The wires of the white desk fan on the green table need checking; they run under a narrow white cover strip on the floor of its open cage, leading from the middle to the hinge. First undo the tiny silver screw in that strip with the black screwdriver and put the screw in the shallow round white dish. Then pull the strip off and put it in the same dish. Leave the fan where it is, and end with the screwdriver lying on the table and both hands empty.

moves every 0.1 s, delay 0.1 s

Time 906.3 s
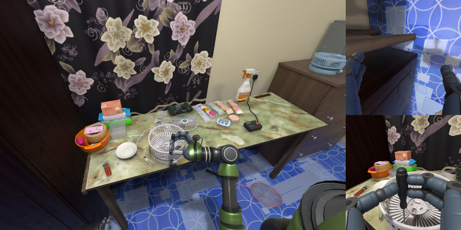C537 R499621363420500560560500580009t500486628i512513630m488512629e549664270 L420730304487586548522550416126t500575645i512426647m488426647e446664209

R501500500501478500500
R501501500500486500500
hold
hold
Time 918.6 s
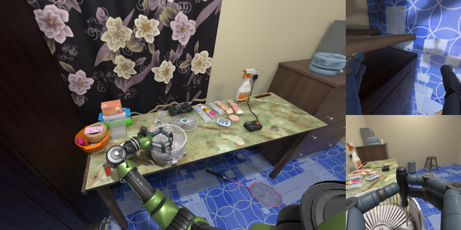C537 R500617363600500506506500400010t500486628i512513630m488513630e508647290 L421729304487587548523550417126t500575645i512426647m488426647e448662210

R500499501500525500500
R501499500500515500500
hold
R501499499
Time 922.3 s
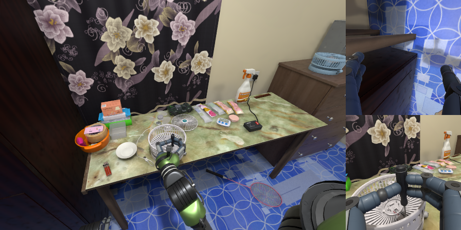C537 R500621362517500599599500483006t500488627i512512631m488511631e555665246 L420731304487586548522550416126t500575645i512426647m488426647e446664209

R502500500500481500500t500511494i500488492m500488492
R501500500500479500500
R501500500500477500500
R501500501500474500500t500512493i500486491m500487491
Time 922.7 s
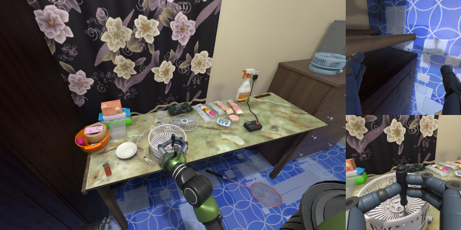C537 R499618365495501600600500505006t500488627i512512631m488511631e553661244 L418727307487586548522550416126t500575645i512426647m488426647e444661212

R501500501501471500500
R501500501501468500500
R501500501501466501500
R501500501501465500500
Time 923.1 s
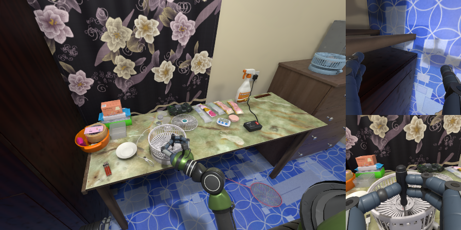C537 R498618365465501594594500535006t500488627i512512631m488511631e549661246 L418727307487586548522550416126t500575645i512426647m488426647e444661212

R501499501501465500500
R502499501501465500500
R502499501500465500500
R502500501500466499500
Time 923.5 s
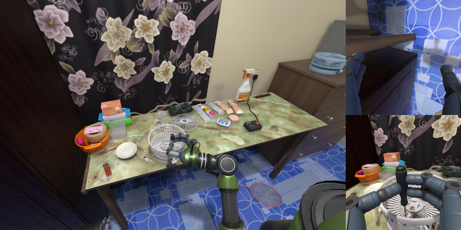C537 R499621362433499574574501567006t500488627i512512631m488511631e548665259 L420730304487586548522550416126t500575645i512426647m488426647e446664209

R501500502500467499500
R501499501501471499500
R501499501500477500500t500511495m500486491
R501499500500486500500
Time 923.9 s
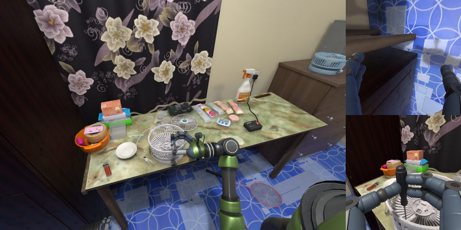C537 R499621362411499545545500589006t500488627i512512631m488511631e550662277 L420730304487586548522550416126t500575645i512426647m488426647e446664209

hold
hold
R500499499501499499500
hold
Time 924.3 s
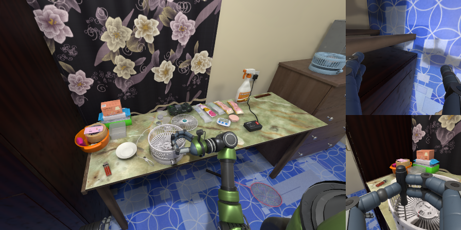C536 R500615365405499532532501595006t500488627i512512631m488511631e553655287 L422725305486586548524550417126t500575645i512426647m488426647e450658211

hold
hold
R500495500
R499492500500501500500
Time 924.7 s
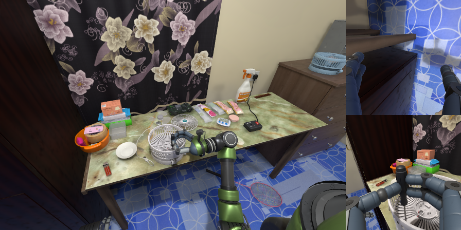C536 R500615365405500532532500595006t500488627i512512631m488511631e553655287 L422725305486586548524550417126t500575645i512426647m488426647e450658211

R496492502500506500500
R493495504500512500500
R493497503500524500500
R495498500500536500500t500511495i500486490m500486489
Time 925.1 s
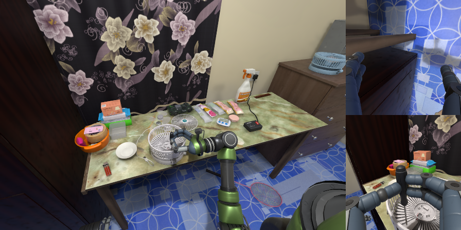C536 R499613366408500539539500592006t500488627i512512631m488511631e553655286 L422725305486587548524550417126t500575645i512426647m488426647e450658211

R498499497500546500500
R499499496500550500500
R501499496500550500500
R502499496501548500500
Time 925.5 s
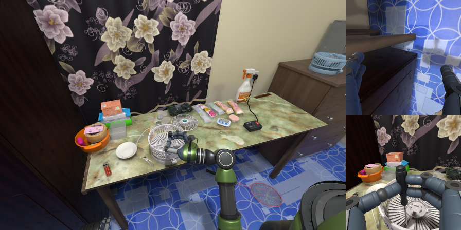C537 R497619364439501579579500561006t500488627i512511631m488511631e548665262 L420730304487586548522550416126t500575645i512426647m488426647e446664209

R502498495501544500500
R502497495502538500500
R500496495502533501500
R499496496502530501500
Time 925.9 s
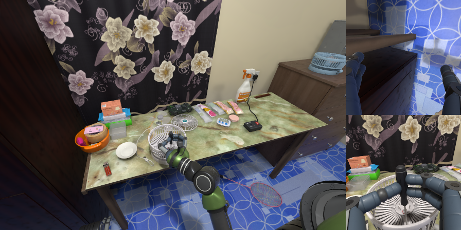C537 R498620364482502598598500518006t500488627i512511631m488511631e551665245 L420730304487586548522550416126t500575645i512426647m488426647e446664209

R498496497502528500500t500510496m500485489
R498496497502528500500
R499496498502529500500
R499497498501531501500
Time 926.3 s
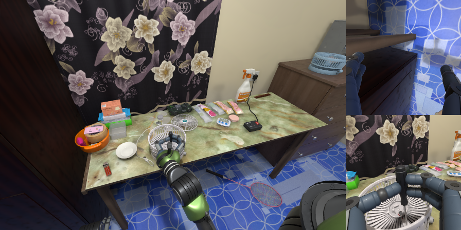C537 R498619364514501599599499486006t500488628i512511631m488511631e553665248 L420730304487586548522550416126t500575645i512426647m488426647e446664209

R500498499501537501500
R500498499501543501500
R499497499501549500500
R499496498501552501500
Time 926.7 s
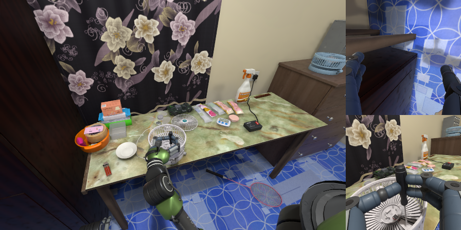C537 R499619364552501585585499448006t500488628i512511631m488511631e543665259 L420730304487586548522550416126t500575645i512426647m488426647e446664209

R499496497501554501500
R499496497501555501500
R498496498501555500500
R498496499501554500500
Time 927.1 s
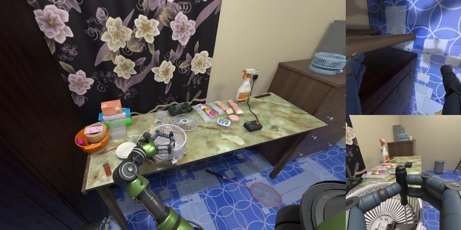C537 R500618364591501542542500409006t500488628i512511631m488511631e522657277 L421729304486586548523550417126t500575645i512426647m488426647e448662210

R499497500500550500500
R499498501500545500500
R500498501500535500500
R501498500500525500500
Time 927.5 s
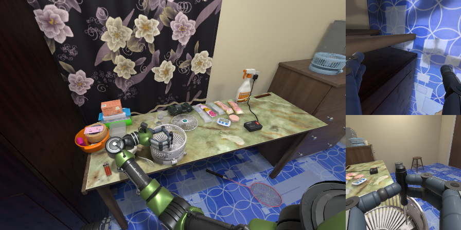C537 R500617363599500488488500401006t500488628i512511631m488511631e505643295 L421729304487587548523550417126t500575645i512426647m488426647e448662209

R501499499500515501500
hold
hold
R501500500
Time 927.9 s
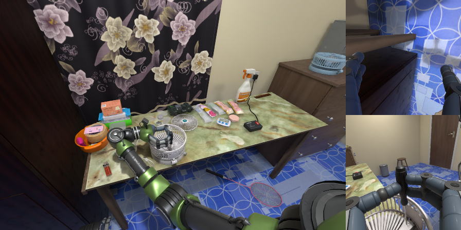C537 R499617362596500471471500404006t500488628i512511631m488511631e501635303 L421729304487586548523550417126t500575645i512426647m488426647e448662209

Rt500510497i500486489m500485488
hold
hold
R501496499
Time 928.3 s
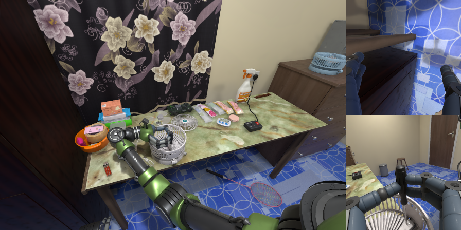C537 R499617363596500470470500404007t500487629i512511631m488511631e501635303 L421729304487586548523550417126t500575645i512426647m488426647e448662209

R501491499t500509496i500488491m500487490
R501482499t500508496m500488490
R501472500t500508497i500489492m500488491
R503457500t500507497i500490492m500489491
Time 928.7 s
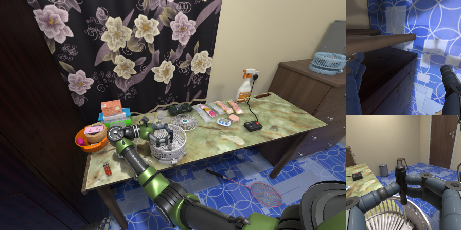C537 R499614363596501471471500404007t500486630i512511630m488511630e501635303 L421729304487586548523550417126t500575645i512426647m488426647e448662209

R508446502499500503500i500490493
R522452507495500511500m500490492
R537465512492498521500i500491494
R549481516492495528500
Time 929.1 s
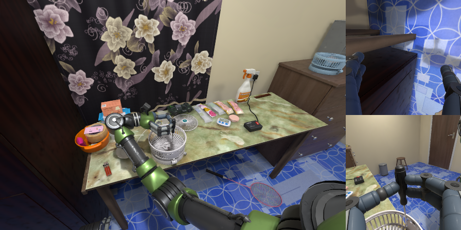C537 R503599364595506470471495404008t500486630i512511630m488511630e499631307 L421729304487586548523550417126t500575645i512426647m488426647e448662209

R554491517496491532500
R556499518500488533500i500492494m500491493
R556503517504486533500
R557507517508485533500
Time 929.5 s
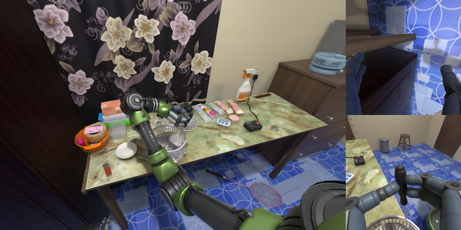C537 R520597370590538478484483403008t500486630i512511630m488511630e505630313 L421729304487586548523550417126t500575645i512426647m488426647e448662209

R556510517511485533500
R555515517513486534500
R553521516513488534500
R549528514511489534500
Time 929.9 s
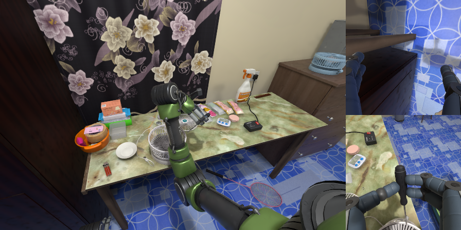C537 R538602377571570498505492400008t500486630i512511630m488511630e517633317 L421729304487586548523550417126t500575645i512426647m488426647e448662209

R544535512507491534500
R535543510501492534500
R526549507495493534500
R518554505489493534500
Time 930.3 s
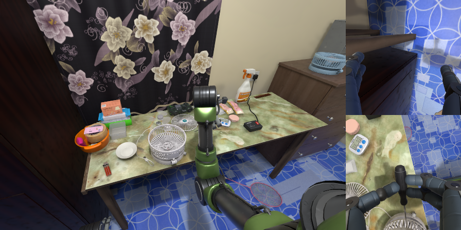C536 R551610384540591510517503401008t500486630i512511630m488511630e537634321 L422725305486586548524550417126t500575645i512426647m488426647e450658210

R514558503485492532500t500509495i500492495m500491494
R510561502490493526500
R507564500496494519500
R504560499501496512500
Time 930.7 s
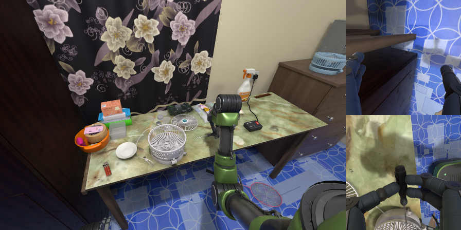C536 R554629385508600499525497403008t500486630i512511630m488511630e552639316 L422725305486587548524550417126t500575645i512426647m488426647e450658210

R502554498
R500541499
R499529499
R499518500
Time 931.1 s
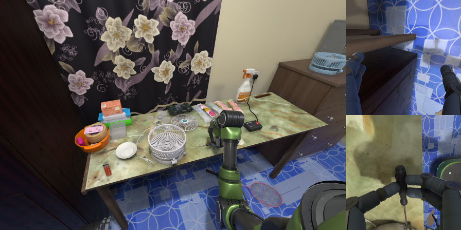C536 R555646385500600500527500404008t500486630i512511630m488511630e555647305 L422725305486586548524550417126t500575645i512426647m488426647e450658211

R500513499
R500510499
R500508499
R500505499
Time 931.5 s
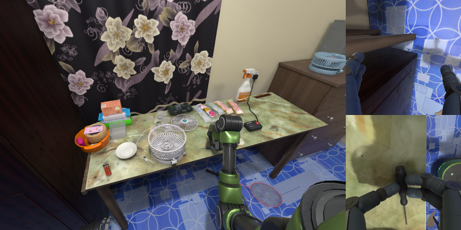C536 R555651385500600500527500404008t500486629i512511630m488511630e554649301 L422725305486586548524550417126t500575645i512426647m488426647e450658211

R500503499
hold
Ri500493496
hold
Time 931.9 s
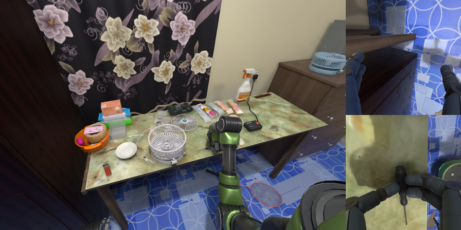C536 R555652385500600500527500404008t500486629i512511630m488511630e554649300 L422725305486586548524550417126t500575645i512426647m488426647e450658211

hold
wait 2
R499498499
R498498499
hold
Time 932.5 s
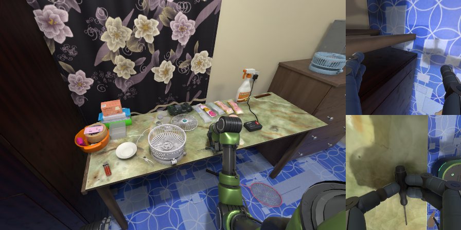C536 R555652385500600500527500404008t500486629i512511630m488511630e554649300 L422725305486586548524550417126t500575645i512426647m488426647e450658211

hold
hold
hold
Rt500504497i500496498m500495497
Rt500499500i500499500m500499500
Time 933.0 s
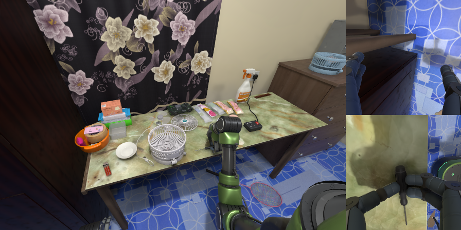C536 R554652385500600500527500404008t500486629i512511630m488511630e554649300 L422725305486586548524550417126t500575645i512426647m488426647e450658211

Rt500498500i500502500m500501500
Rt500497500i500503500m500503500
Rt500496500i500505500m500505500
Rt500493500i500509500m500509500
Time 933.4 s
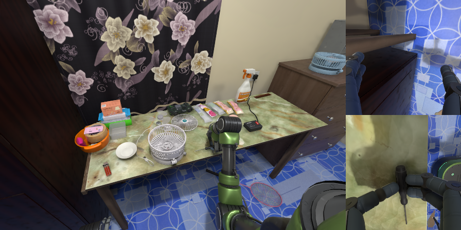C536 R554652385500600500527500404011t500484629i512513630m488512630e554649300 L422725305486586548524550417126t500575645i512426647m488426647e450658211

hold
hold
hold
hold
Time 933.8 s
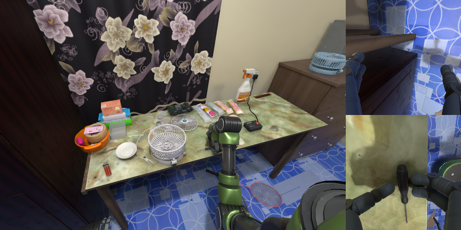C536 R554652385500600500527500404025t500478629i512521631m488520630e554649300 L422725305486586548524550417126t500575645i512426647m488426647e450658211

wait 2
R501502500500501500500
R502504501
R502506501
R501506500
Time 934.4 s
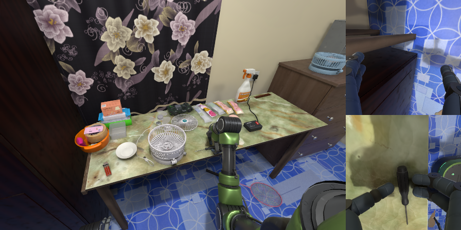C536 R555653385500600500527500404027t500477629i512521631m488521631e554650300 L422725305486586548524550417126t500575645i512426647m488426647e450658211

R500505499
hold
hold
Rt500500501
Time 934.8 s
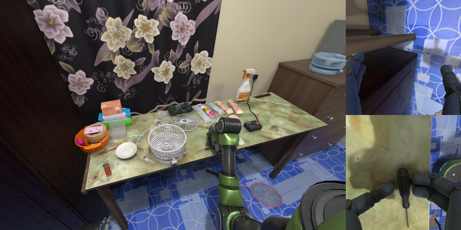C536 R555654386500600500526500404026t500477629i512521631m488521631e554650299 L422725305486586548524550417126t500575645i512426647m488426647e450658211

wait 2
Rt500504501i500495500m500495500
hold
Rt500504500i500495500m500495500
Rt500505500i500495500m500495500
Ri500495500m500495500
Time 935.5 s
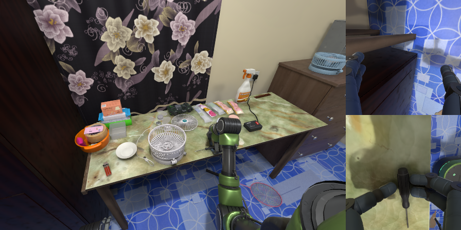C536 R555654386500600501526500404018t500481629i512517631m488517631e554650299 L422725305486586548524550417126t500575645i512426647m488426647e450658211

Rt500504501i500495500m500495500
Rt500501500i500499499m500499499
Rt500505497i500497497m500497497
Rt500508494i500494496m500494496
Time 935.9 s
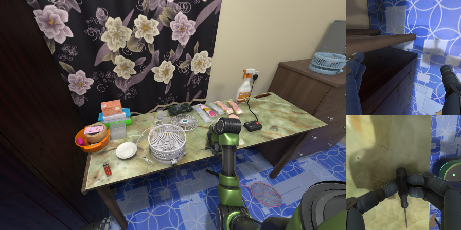C537 R554660382500600500525500403013t500484630i512514631m488514631e552656295 L420730304487586548522550416126t500575645i512426647m488426647e446664209

Rt500509494i500493496m500493496
Ri500493497m500493497
Rt500508496
R500499499
R500497499
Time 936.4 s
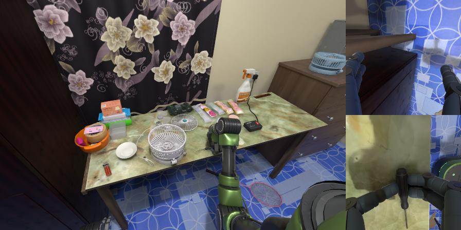C536 R555655385500600500526500404011t500485627i512514630m488513630e554650299 L422725305486586548524550417126t500575645i512426647m488426647e450658211

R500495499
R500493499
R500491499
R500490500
